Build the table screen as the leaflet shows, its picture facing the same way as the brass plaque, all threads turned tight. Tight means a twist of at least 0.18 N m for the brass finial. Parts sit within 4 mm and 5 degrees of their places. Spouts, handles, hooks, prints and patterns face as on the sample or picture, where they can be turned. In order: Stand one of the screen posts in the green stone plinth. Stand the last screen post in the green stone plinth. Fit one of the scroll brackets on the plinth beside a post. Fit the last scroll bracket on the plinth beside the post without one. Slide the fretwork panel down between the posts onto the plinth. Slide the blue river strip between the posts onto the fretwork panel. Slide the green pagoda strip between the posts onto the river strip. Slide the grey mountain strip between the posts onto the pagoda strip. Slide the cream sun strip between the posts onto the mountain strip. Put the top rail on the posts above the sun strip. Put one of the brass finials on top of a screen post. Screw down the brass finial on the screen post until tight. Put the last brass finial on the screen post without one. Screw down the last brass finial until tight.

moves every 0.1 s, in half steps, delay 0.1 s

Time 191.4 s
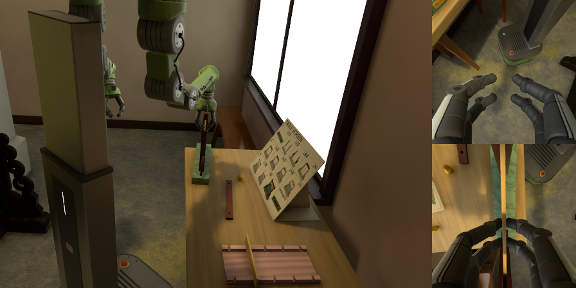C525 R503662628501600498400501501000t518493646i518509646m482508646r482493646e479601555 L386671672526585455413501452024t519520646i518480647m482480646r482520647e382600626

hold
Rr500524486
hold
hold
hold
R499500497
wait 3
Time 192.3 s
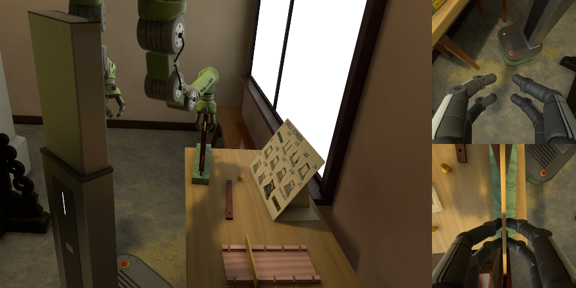C525 R503664628501600499400501501000t518493646i518509646m482508646r482492646e479602555 L386671672526585455413501452024t519520646i518480647m482480646r482520647e382600626

Rt500508496i500487494m500488495r500513494
Rt500499500i500499500m500499500r500501500
Ri500501500m500501500r500499500
Rt500499500i500502500m500502500r500499500
R502500496t500499499i500502499r500499499
Rt500498500i500502500m500502500r500498500
Rt500496500i500503500m500504500r500496500
Rt500497500r500497500
Rt500498500m500502500
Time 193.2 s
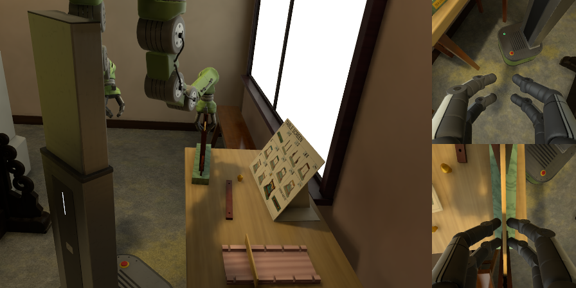C525 R503664628501600499400501501009t518488647i518513646m482513646r482488646e479602555 L385671672526585455413501452024t519520646i518480647m482480646r482520647e382600626

Rt500499500r500499500
R499490497t500494500i500505500m500505500r500494500
R499474497i500505500
R499460497t500496500
R499456497
R500466496
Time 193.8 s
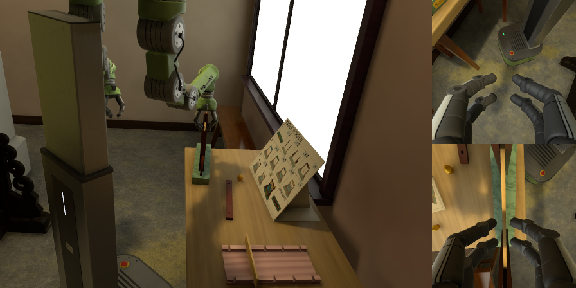C525 R503659628501600499400501501021t518481647i518518647m482518646r482482646e479601554 L386671672526585455413501452024t519520646i518480647m482480646r482520647e382600626

hold
R501496498
R501498498
hold
R505496491500502500500
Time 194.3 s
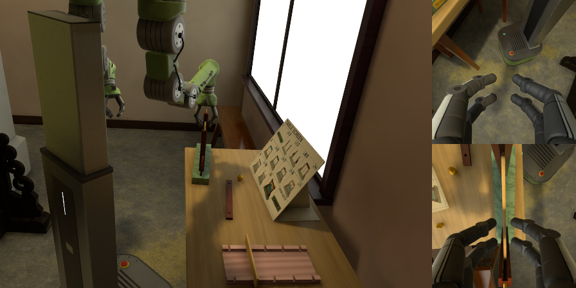C525 R503655628501600499400501501022t518481647i518519647m482519647r482481646e479599555 L385671672526585455413501452024t519520646i518480647m482480646r482520647e382600626

R515490481500506500500
R530480462500514500500
R548470442500524500500
R559468425500532500500
R562472415500538500500
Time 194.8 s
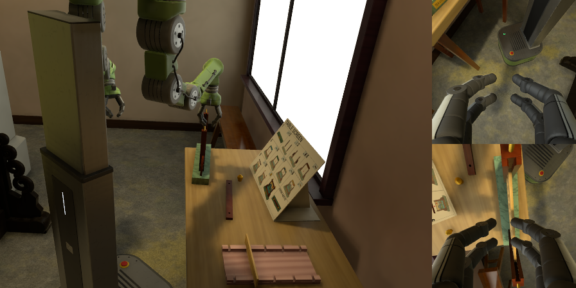C525 R509651621501600499401501511022t518481647i518519647m482519647r482481646e481600550 L385671672526585455413501452024t519520646i518480647m482480646r482520647e382600626

R560482407500542500500
R557492404500546500500
R552500401498548499500
R546506400497548501500
R540510397497550501500
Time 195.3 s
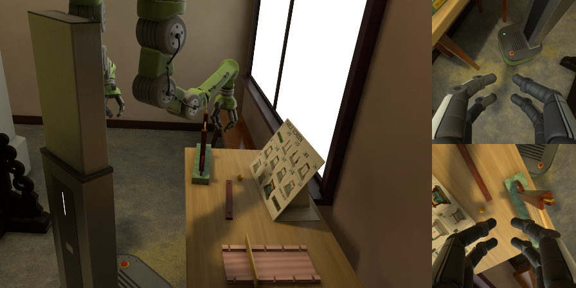C525 R524647598501600500412501547022t518481647i518519647m482519647r482481646e482603536 L386671672526585455413501452024t519520646i518480647m482480646r482520647e382600626

R539514396498552499500
R535516394500554500500
R531516394500556500500e479512454
R529516393498556499500e476508460
R526518394498556499500
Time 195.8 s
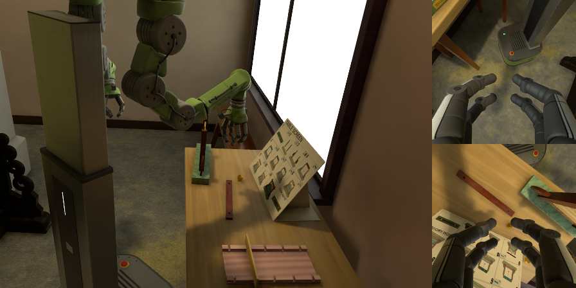C525 R534651572500600500443500582022t518481647i518519647m482519647r482481646e478607522 L386671672526585455413501452024t519520646i518480647m482480646r482520647e382600626

R523518392497556501500
R521516391497558501500
R521514391498558499500
R520514392500558500500
R517514391500558500500
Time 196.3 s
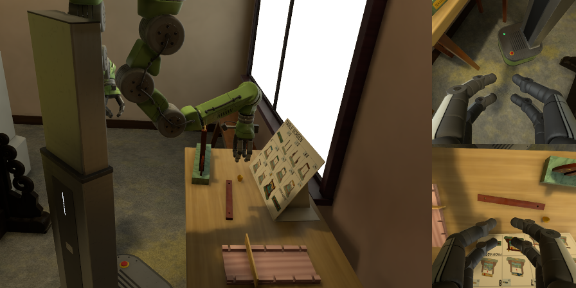C525 R540655544500600500492500600022t518481647i518519647m482519647r482481646e472610514 L386671672526585455413501452024t519520646i518480647m482480646r482520647e382600626

R517512391498558499500
R515510390498558499500
R515512390497556501500
R515510390498556499500
R512510390498554499500
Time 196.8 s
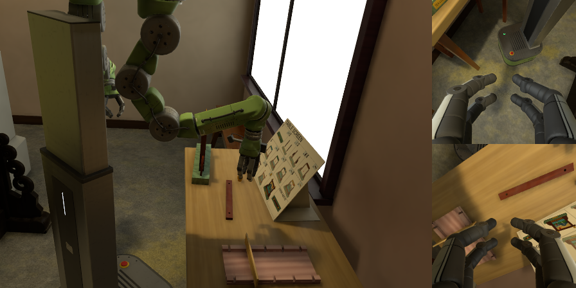C525 R544658516499600501543500591022t518481647i518519647m482519647r482481646e470612512 L385671672526585455413501452024t519520646i518480647m482480646r482520647e382600626

R510510389498554499500
R510514389497552501500
R510516389497550501500
R510516389498548499500
R507522392498546499500
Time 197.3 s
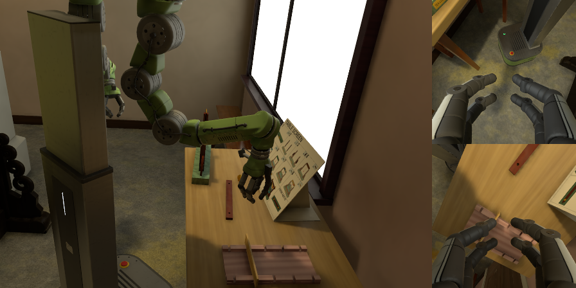C525 R547661488500600501580500561022t518481647i518519647m482519647r482481646e475613509 L386671672526585455413501452024t519520646i518480647m482480646r482520647e382600626

R506530394498546499500
R505544400498542499500
R505560412498540499500
R502574433498536499500
R502582458498530499500
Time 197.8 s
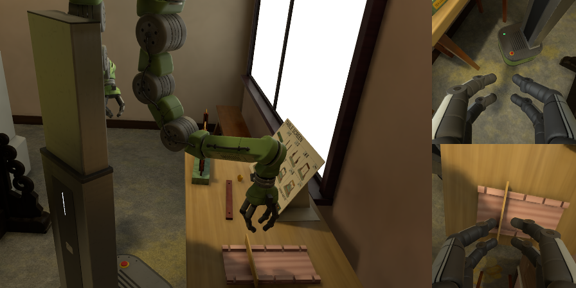C525 R549671462500600501597500525022t518481647i518519647m482519647r482481646e483615501 L386671672526585455413501452024t519520646i518480647m482480646r482520647e382600626

R502576480498522499500
R501556494
R498532499
R500514500
hold
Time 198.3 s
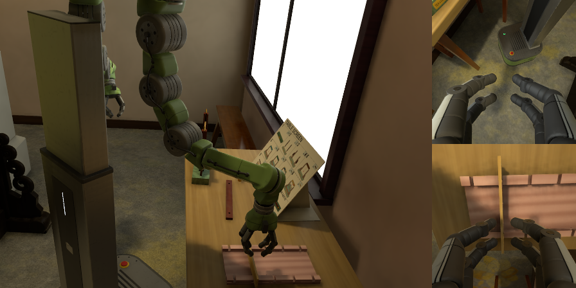C525 R549687456500600500600500509022t518481647i518519647m482519647r482481646e485617498 L386671672526585455413501452024t519520646i518480647m482480646r482520647e382600626

hold
R498498499
R496506498
R492518498
R490534497
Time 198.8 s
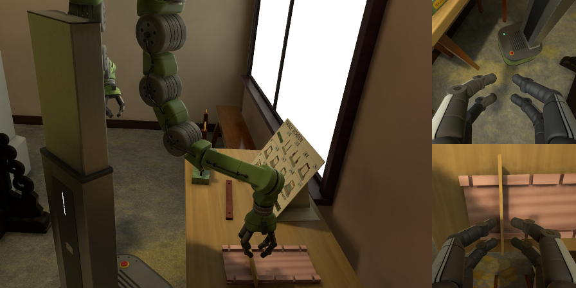C525 R549689456500600500600500509022t518481647i518519647m482519647r482481646e485617499 L386671672526585455413501452024t519520646i518480647m482480646r482520647e382600626

R492546498
R496546498
R498534499
R500518500
R501506498500500500500
